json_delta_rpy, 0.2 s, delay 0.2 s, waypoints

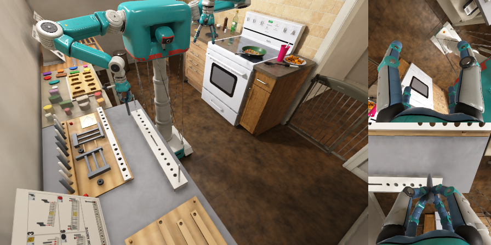R 283 -363 169, 0 0 -100, -70 72 0, 12, tips 0 -12 123, 13 0 123, 0 13 123, -12 0 123. L 330 150 445, 0 0 -100, 0 -100 0, 126, tips 0 73 123, 73 0 123, 0 -73 123, -73 0 123. Base. Camera 1138 -526 764, -60 41 -69, 54 84 3

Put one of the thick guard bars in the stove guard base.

{"right": {"position": {"x": 8.0, "y": 56.7, "z": -8.0}, "rotation": {"roll": 0.0, "pitch": 0.6, "yaw": 0.1}, "grip": 0.00, "thumb": {"thumb_x": 0.0, "thumb_y": 6.7, "thumb_z": -3.4}, "index": {"index_x": -7.7, "index_y": 0.0, "index_z": -3.7}, "middle": {"middle_x": 0.0, "middle_y": -8.4, "middle_z": -4.4}, "ring": {"ring_x": 7.1, "ring_y": 0.0, "ring_z": -3.6}}, "left": {"position": {"x": -0.1, "y": 0.2, "z": -0.1}, "rotation": {"roll": -0.1, "pitch": 0.0, "yaw": -0.1}}}
